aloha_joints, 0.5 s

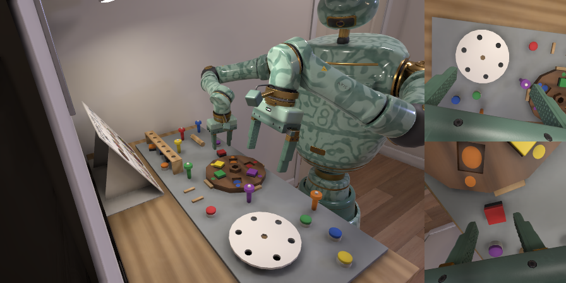R joints 77 66 -79 128 116 -118 32, 374 -303 67, -6 -13 -99, 94 -35 -1, 54. L joints 92 13 -55 78 120 -141 -89, 591 72 255, 22 -7 -97, -31 -95 0, 110. Torso joints 285. Base. Camera 1019 376 550, -59 -67 -45, -73 68 -5
[1.608, 0.226, -0.967, 1.355, 2.096, -2.465, -1.548, 1.00, 1.347, 1.153, -1.381, 2.234, 2.030, -2.060, 0.550, 0.49, 0.285, 0.000, 0.000, 0.000]

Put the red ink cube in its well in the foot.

[1.608, 0.226, -0.967, 1.355, 2.096, -2.465, -1.548, 1.00, 1.314, 1.149, -1.386, 2.225, 1.983, -2.038, 0.532, 0.49, 0.285, 0.000, 0.000, 0.000]
